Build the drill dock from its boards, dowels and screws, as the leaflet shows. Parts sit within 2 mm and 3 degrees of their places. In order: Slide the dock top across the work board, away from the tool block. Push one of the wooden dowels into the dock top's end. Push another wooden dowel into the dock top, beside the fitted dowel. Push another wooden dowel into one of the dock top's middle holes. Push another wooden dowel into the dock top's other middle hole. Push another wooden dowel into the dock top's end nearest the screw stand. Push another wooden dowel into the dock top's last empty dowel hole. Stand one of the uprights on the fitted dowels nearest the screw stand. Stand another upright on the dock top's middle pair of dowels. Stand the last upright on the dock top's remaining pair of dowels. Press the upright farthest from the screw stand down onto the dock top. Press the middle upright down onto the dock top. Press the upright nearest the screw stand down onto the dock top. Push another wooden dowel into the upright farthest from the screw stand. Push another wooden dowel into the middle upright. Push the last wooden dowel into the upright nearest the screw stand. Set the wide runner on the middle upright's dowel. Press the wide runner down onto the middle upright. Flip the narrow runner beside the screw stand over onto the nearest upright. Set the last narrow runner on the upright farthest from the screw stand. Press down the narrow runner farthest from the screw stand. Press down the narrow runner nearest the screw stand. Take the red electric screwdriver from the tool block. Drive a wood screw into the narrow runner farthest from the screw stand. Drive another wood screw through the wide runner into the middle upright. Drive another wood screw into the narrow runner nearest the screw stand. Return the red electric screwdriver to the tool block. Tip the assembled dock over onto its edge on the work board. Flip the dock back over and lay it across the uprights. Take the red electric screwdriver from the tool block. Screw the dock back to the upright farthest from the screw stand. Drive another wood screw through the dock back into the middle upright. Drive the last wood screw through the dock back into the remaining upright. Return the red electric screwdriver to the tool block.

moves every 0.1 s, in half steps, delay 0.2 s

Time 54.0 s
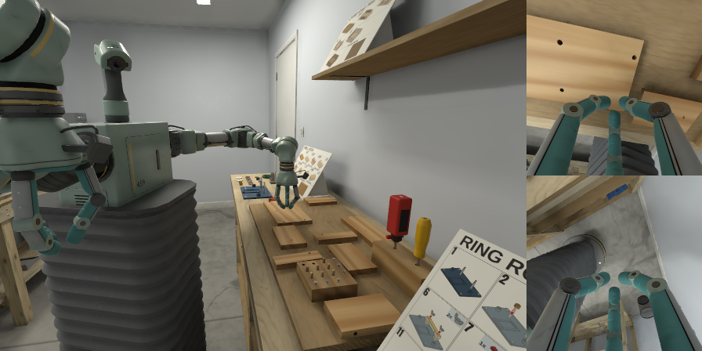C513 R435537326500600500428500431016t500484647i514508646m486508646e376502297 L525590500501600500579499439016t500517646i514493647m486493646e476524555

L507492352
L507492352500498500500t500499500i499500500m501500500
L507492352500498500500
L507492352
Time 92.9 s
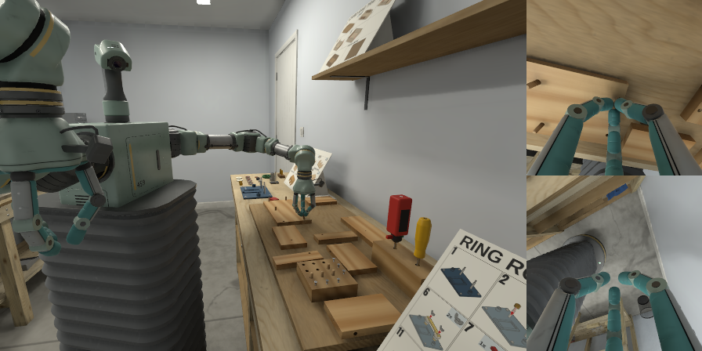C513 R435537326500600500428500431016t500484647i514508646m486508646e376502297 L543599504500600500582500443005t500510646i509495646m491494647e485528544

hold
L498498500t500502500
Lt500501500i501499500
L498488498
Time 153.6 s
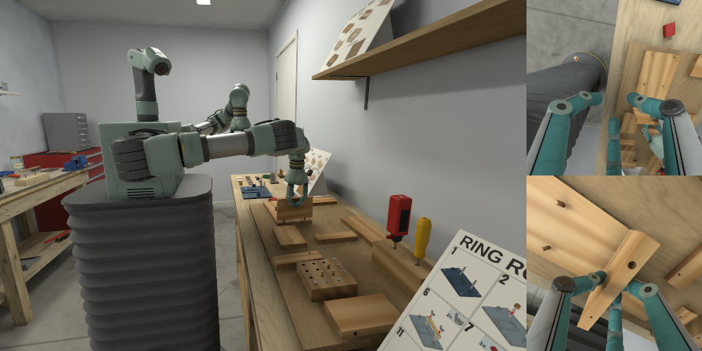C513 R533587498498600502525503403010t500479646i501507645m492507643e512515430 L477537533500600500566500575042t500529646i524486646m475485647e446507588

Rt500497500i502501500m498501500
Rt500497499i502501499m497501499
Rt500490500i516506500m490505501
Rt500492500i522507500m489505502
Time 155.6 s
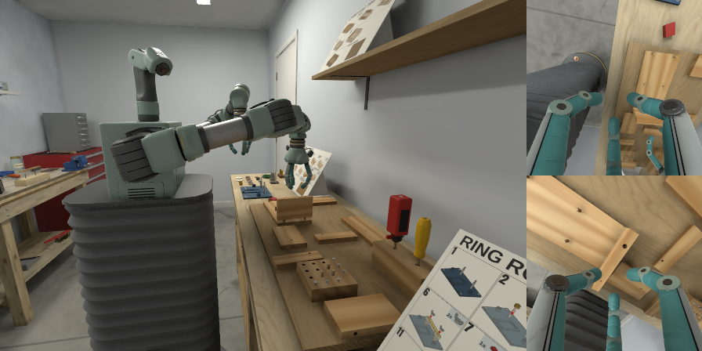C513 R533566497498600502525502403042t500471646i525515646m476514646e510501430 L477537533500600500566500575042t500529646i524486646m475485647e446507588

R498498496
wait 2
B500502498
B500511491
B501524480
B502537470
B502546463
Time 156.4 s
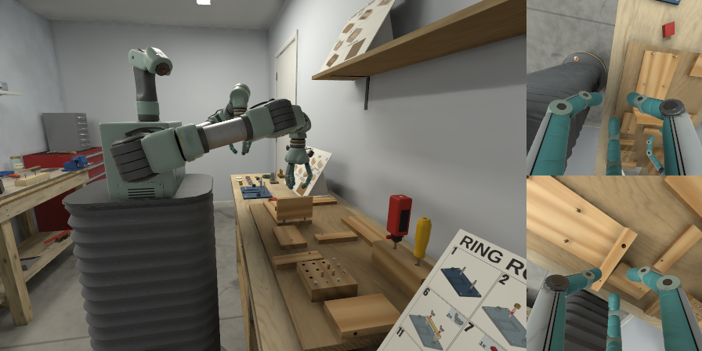C513 R533566497498600502524502403042t500471646i525515646m476514646e509501430 L478537533500600500567500575042t500529646i524486646m475485647e447507589

B502550460
B502547462
B502539469
B501526478
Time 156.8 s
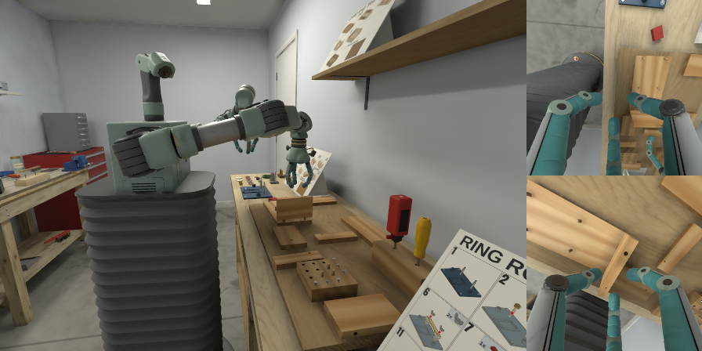C513 R535567502498600502514502401042t500471646i525515646m476514646e505502438 L483537544500600500574500568042t500529646i524486646m475485647e458507602

B500512489
hold
hold
hold
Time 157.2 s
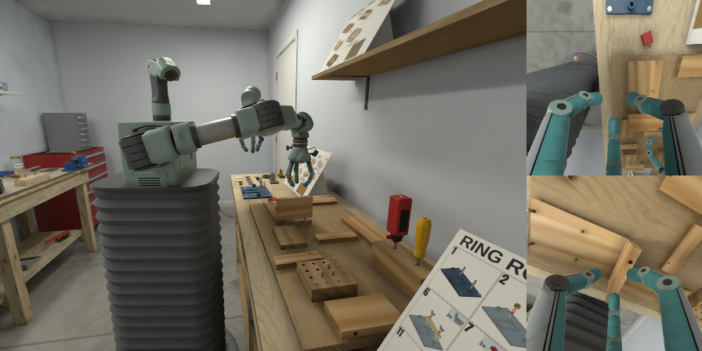C513 R537567506498600502507502400042t500471646i525515646m476514646e502501441 L488538551500600500578500563042t500529646i524486646m475485647e468507609

hold
hold
hold
hold
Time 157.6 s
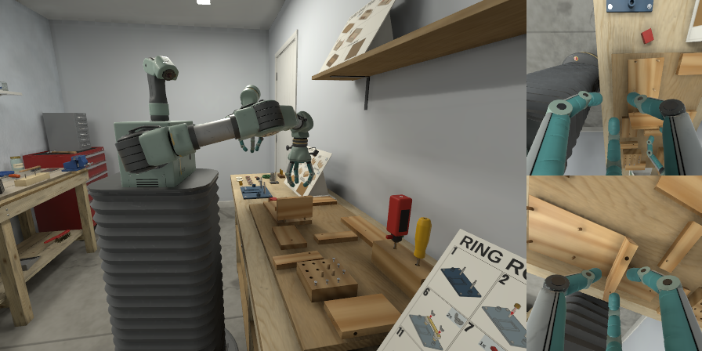C513 R536566504498600502508502400042t500471646i525515646m476514646e502501443 L488537549500600500578500563042t500529646i524486646m475485647e466507610

hold
hold
hold
hold
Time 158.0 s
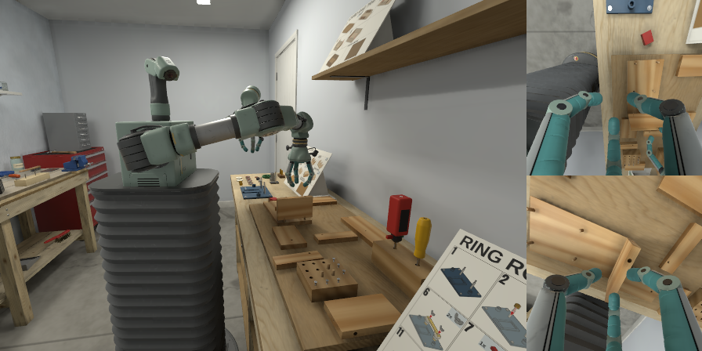C513 R537567505498600502508502400042t500471646i525515646m476514646e502501442 L488537550500600500578500563042t500529646i524486646m475485647e467507610

hold
R500498478500512500500t500491500i509504500m491505500
R506498450500524500500t500482500i516509500m484509500
R513496411500546500500t500476500i521512500m479512500
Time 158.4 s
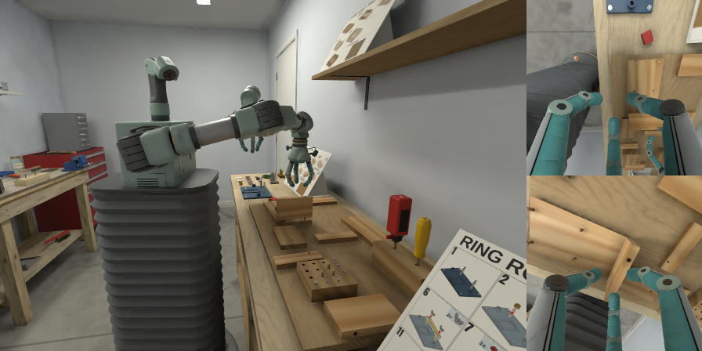C513 R537567505498600502508502400042t500471646i525515646m476514646e502501443 L488537550500600500578500563042t500529646i524486646m475485647e466507610

R517496381500562500500t500475500i523513500m477513500
R520496361498576500500t500474500i524514500m476514500
R521498355498584502500t500479500i520511500m480512500
R518498359498586502500
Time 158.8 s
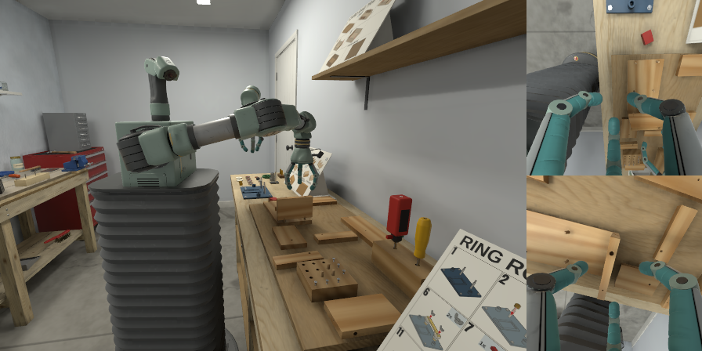C513 R538566494499600502488502401091t500446647i546526647m454526647e503501432 L488537550500600500578500563042t500529646i524486646m475485647e467507610

R518498367498588502500
R517498373498590502500
R517498379498592502500
R517498379498596502500
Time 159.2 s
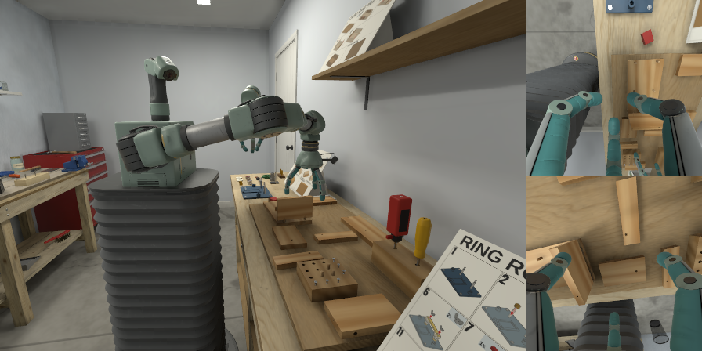C513 R542566472499600502444501417134t500425647i565537647m435538647e502500413 L488537550500600500578500563042t500529646i524486646m475485647e466507610

R517498377498598500500
R517496375498600500500
R517496375498602500500
R517496375498602502500
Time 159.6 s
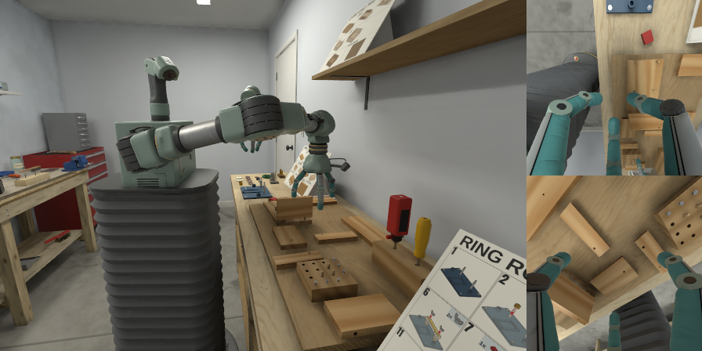C513 R544566453499600502410500456135t500425646i565537647m435538647e498501399 L488537550500600500578500563042t500529646i524486646m475485647e466507610

R517498377498602502500
R517498379498600500500
R517502381498598500500
R515510383498592500500
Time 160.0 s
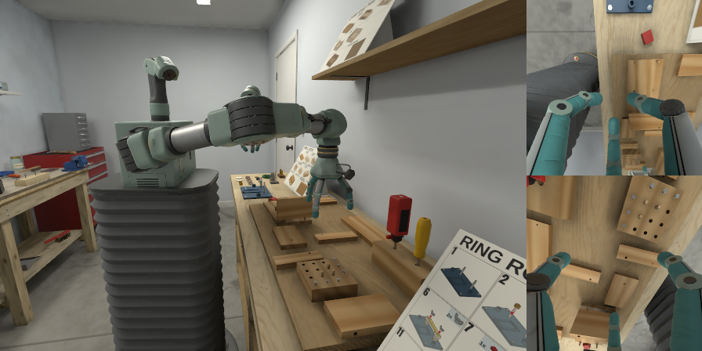C513 R547566433499600501401499512135t500425646i565537647m435538647e493502387 L488537550500600500578500563042t500529646i524486646m475485647e466507610

R516520385498586500500
R514538387498580500500
R516554385498576500500
R516572385498570500500
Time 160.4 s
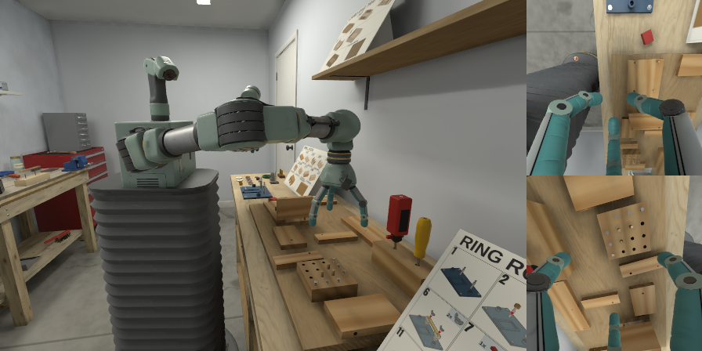C513 R550568414500600501420499560135t500425647i565537647m435538647e489505378 L488537550500600500578500563042t500529646i524486646m475485647e466507610

R516582385500566498500
R516588387500562498500
R514586393498560498500
R511574409498550500500
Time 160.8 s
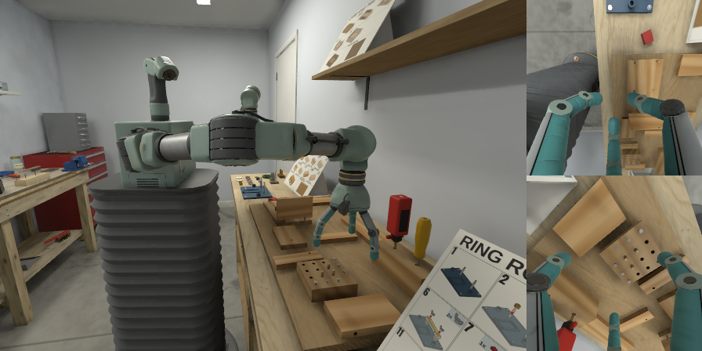C513 R553578395500600500450499587135t500425647i565537647m435538647e486512372 L488537550500600500578500563042t500529646i524486646m475485647e466507610

R507556430498538500500
R503532458500524500500
R501514480
hold
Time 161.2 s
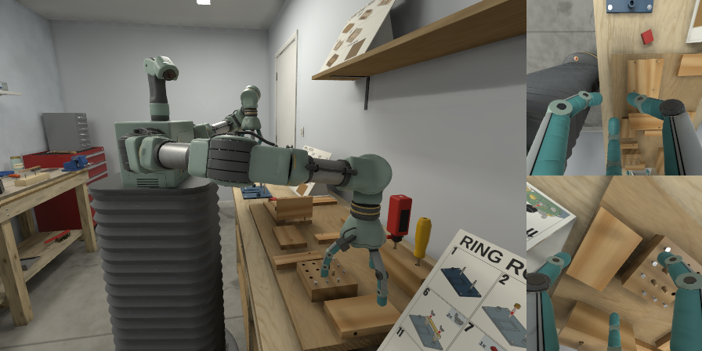C513 R555591379500600500478500598135t500425647i565537647m435538647e485521370 L488537550500600500578500563042t500529646i524486646m475485647e466507610

hold
hold
hold
hold
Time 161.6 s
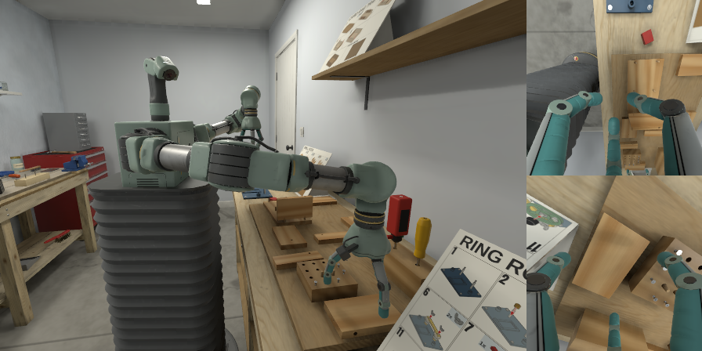C513 R556593377500600500483500599135t500425647i565537647m435538647e486522371 L488537550500600500578500563042t500529646i524486646m475485647e466507610

hold
R496496504
R496496506
hold
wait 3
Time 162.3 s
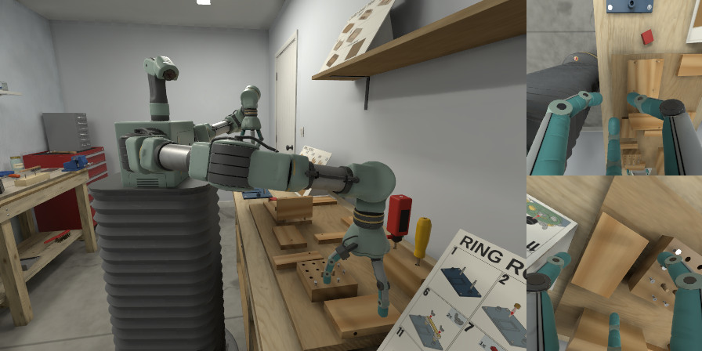C513 R555593377500600500483500599135t500425647i565537647m435538647e486522371 L488537550500600500578500563042t500529646i524486646m475485647e466507610

R496520498
R494540496498498498500
R494556496
R494554498
R496548498
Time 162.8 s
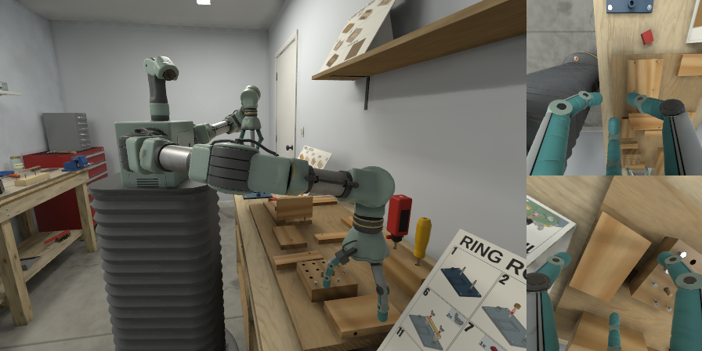C513 R555597377500600500483500599135t500425647i565537647m435538647e486524371 L488537550500600500578500563042t500529646i524486646m475485647e466507610

R496538500
R496526500
hold
hold
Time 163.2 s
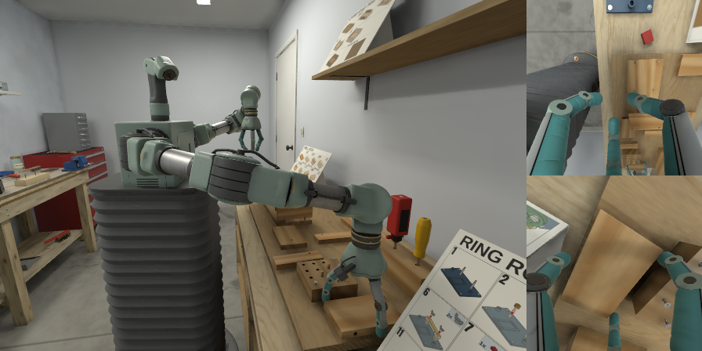C513 R555605376500600499483501598135t500425647i565537647m435538647e486529371 L488537550500600500578500563042t500529646i524486646m475485647e466507610

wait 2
Rt500506500i496498500m504498500 Lt500499500i498501500m503502499
Lt500493498i491505497m510506496
Rt500505500i496498500m503498500 Lt500498499i497502499m504503498
Ri496498500m503498500 Lt500501501i503499501m497499501
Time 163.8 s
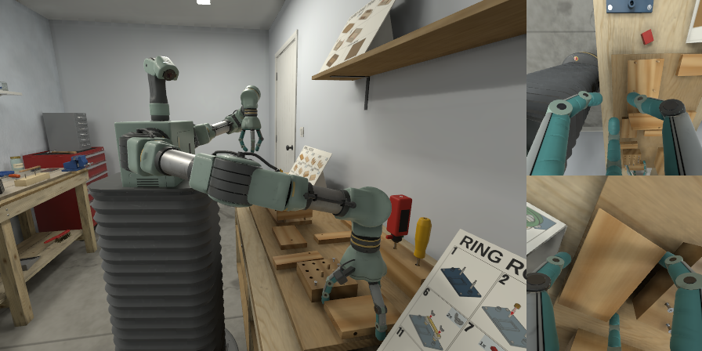C513 R555606376501600499483501598133t500426647i565537647m436537647e486530371 L488537550500600500578500563041t500529646i524486646m476485647e466507610

Rt500501500i496498500m503498500 Li505497502
Rt500502500i501500500m503498500
Rt500497500m503498500
Rt500497500m503497500
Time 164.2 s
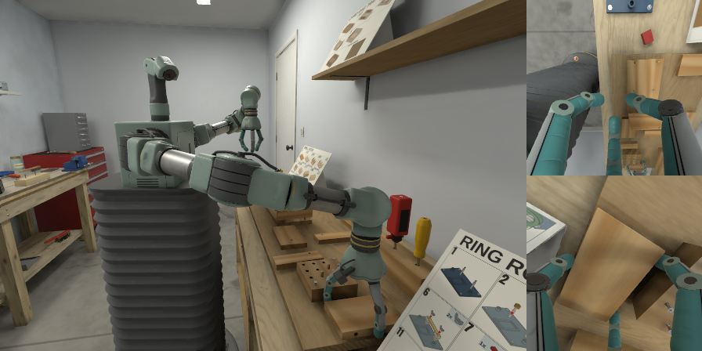C513 R555606377501600499483501598123t500431647i559535647m440535647e486530371 L488537550500600500578500563038t500528646i523487646m477487646e466507610

Rt500501500i500499500m500499500
Rt500510501i489494501m508495501
Rt500517502i479488502m518489502
Rt500522501i475485501m525485500
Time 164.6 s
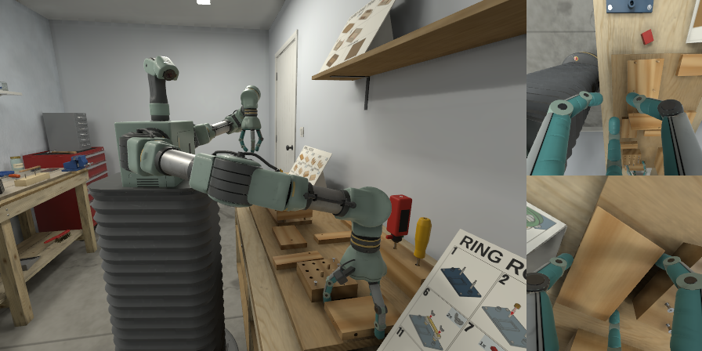C513 R555606376501600499482501598123t500429647i561535647m443533647e486530371 L488537550500600500578500563040t500528647i524486646m476486647e466507610

R498484502i483486501m519485500 L501498488500506498500
R498464504t500526500i489484499m512484498 L506498468498516494500
R496442506502500502500t500524500i487486498m512486498 L515498431495534488500
R491428511504498502500 L526500394491554481500
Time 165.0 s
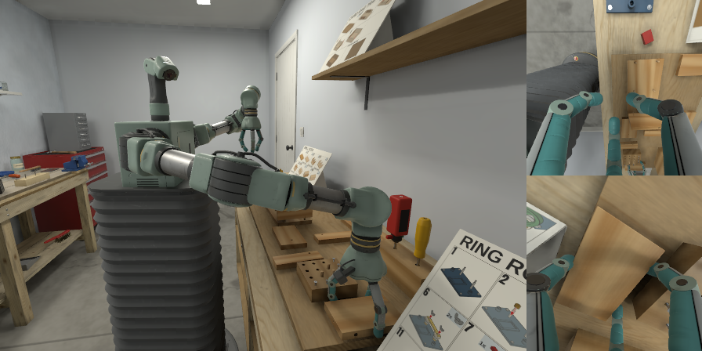C513 R555606376501600499483501598101t500432647i544532649m458531648e486530371 L488537550500600500578500562040t500528647i524486646m476486647e466507610

R486412523506496504500 L534500362490570475500
R481396539509492509500i490484499m509486499 L537500348490578473500
R476382550511490511500 L537500346492578471500
R472374558513490513500 L537500352492576471500
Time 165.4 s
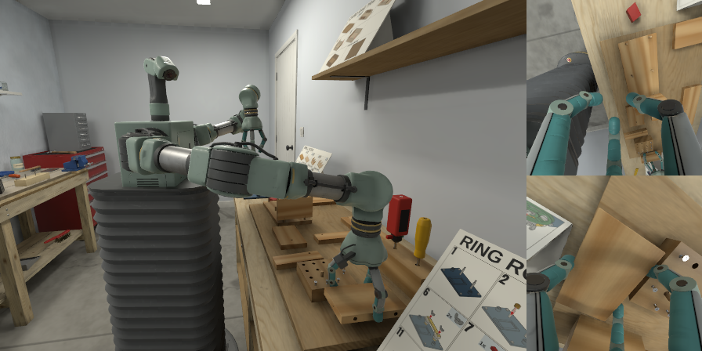C513 R554596378500600501482499598099t500432646i541533648m460531648e485524370 L492537535508600496591494541040t500528647i524486646m476486647e477507601

R469372564513488513500i491483499m509485499 L534500360494572469500
R467376568515488515500 L534500366496568470500
R467388574519486515500i492482499 L531500374498564470500
R464404580523484518500 L533500378498562470500e545506411
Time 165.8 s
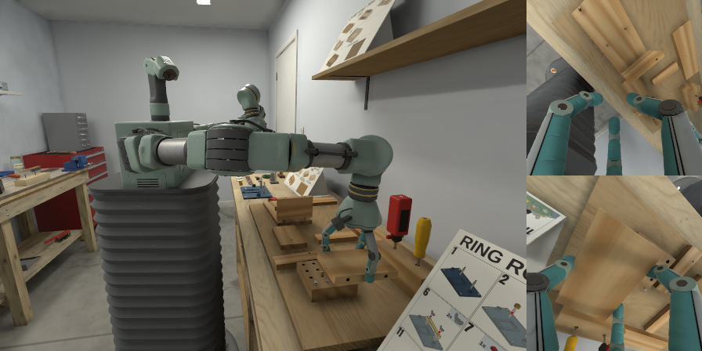C513 R551578387493599508477491597099t500432646i542533648m460531648e485514370 L498538511520597486598480501040t500528647i524486646m476486647e490506584

R459424589531480520500 L533500378498562470500
R455444599536478523500 L533502374500562468500
R450464611542474527500i492482499m507485499 L535508374500560466500
R447480618546472527500 L537520382500554468500
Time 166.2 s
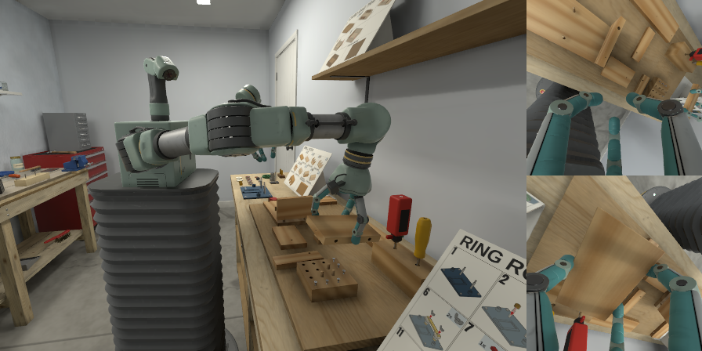C513 R546562399483597518470477593099t500432646i542532648m460531648e486506374 L504538490528593476588465468040t500528647i524486646m476486647e498506569

R445490626550470530500 L535532406500540476500
R442496630552470530500 L529542438501524486500
R442498630550472528500m507484499 L520538467
R442500632548474526500 L511524487
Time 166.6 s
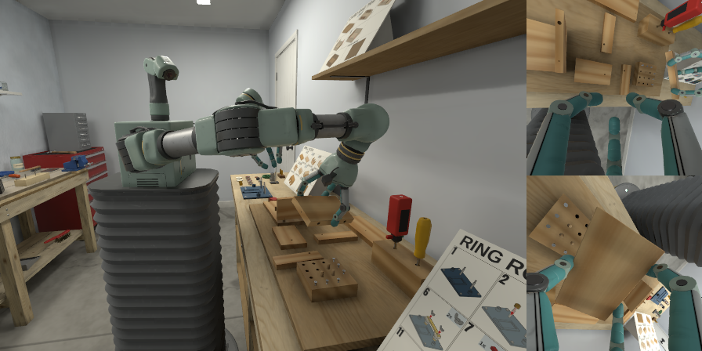C513 R538557418466586537462451579099t500431646i542531648m460531648e489507378 L510541470535588467567452443040t500528647i524486646m476486647e502507555

R440498630546478523500
R438498630547480521500i492482499m506484499
R443498618541484517500
R453498599533488514500
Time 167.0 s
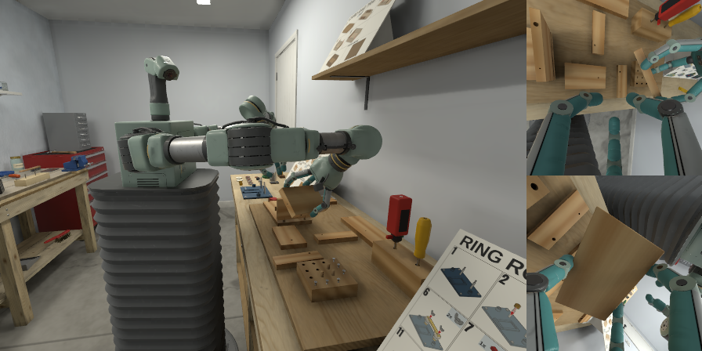C513 R529557439448568552461427556099t500431646i542531648m461530648e493516383 L513546465536587466563451440040t500528647i524486646m476486647e503510552

R467498570521492510500
hold
R491498517i493482498m505484498
R496498506502500500500
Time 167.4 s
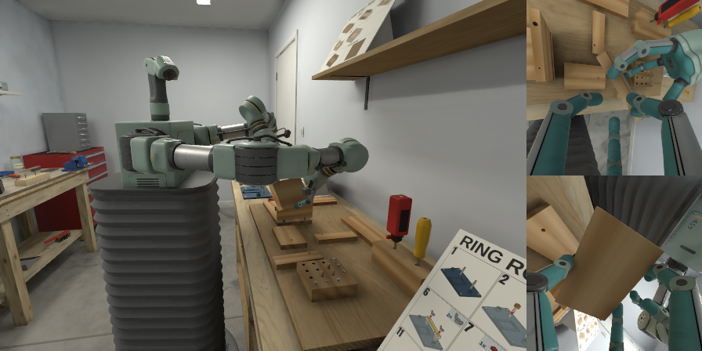C513 R522557456438552559464414537099t500431646i543531648m460530648e496524387 L513546465536587466563451440040t500528647i524486646m476486647e503511552

hold
hold
hold
hold
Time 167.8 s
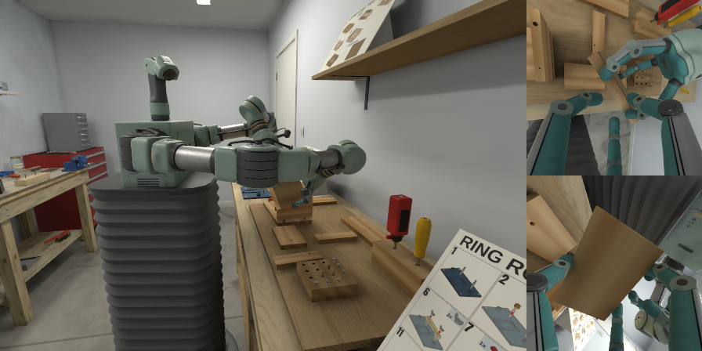C513 R521557458437550560464413534099t500430646i543530648m460530647e496525387 L513546465536587466563451440040t500528647i524486646m476486647e503511552

L498498504
R496498504 L498498506
Ri494482499m504484499 L498498506
hold
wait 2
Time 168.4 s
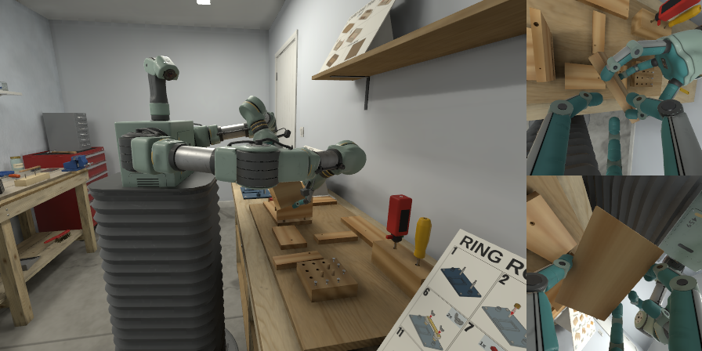C513 R521557458437550560464413534099t500430646i543530648m460530647e496526387 L513546466536587466563451440040t500528647i524486646m476486647e503511552

L508514497498500502500
L519530491496500504500
R496496502i494482499m503484499 L523542486
L521544485
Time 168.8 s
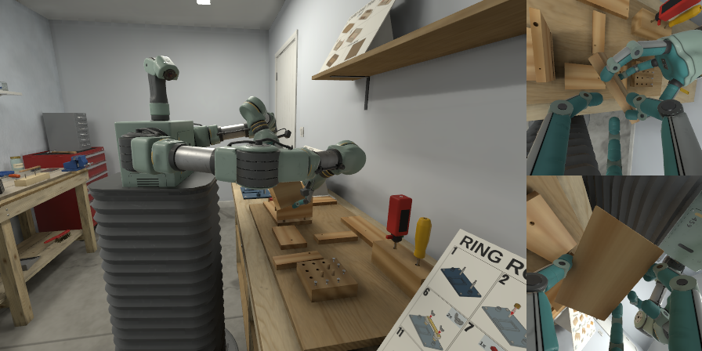C513 R521557458437550560464413534099t500430646i543530648m460529647e496526387 L513547465535587466563451440040t500528647i524486646m476486647e503511552

L517540485498498502500
L513536487
L509524491
hold
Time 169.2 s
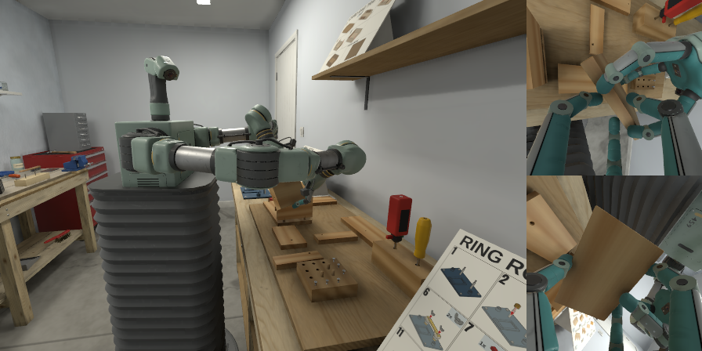C513 R521557458437550560464413534099t500430646i543530648m460529647e496526387 L517554463534587464564451441040t500528647i524486646m476486647e504517551

hold
Ri495481499m502484499
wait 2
Lt500495500i496502500m504502500
hold
